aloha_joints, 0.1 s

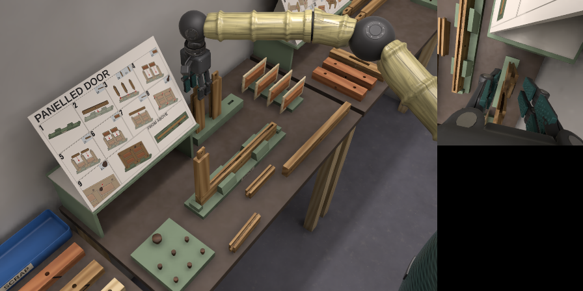R joints 113 21 58 56 -59 -84 -59, 975 -184 227, 0 0 -100, 100 -7 0, 46. Torso joints 561. Camera 285 661 1187, 38 -54 -75, -81 -58 0
[1.978, 0.360, 1.008, 0.974, -1.025, -1.472, -1.028, 0.41, 0.561]

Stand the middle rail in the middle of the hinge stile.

[1.955, 0.368, 1.008, 0.993, -1.039, -1.443, -1.018, 0.41, 0.561]
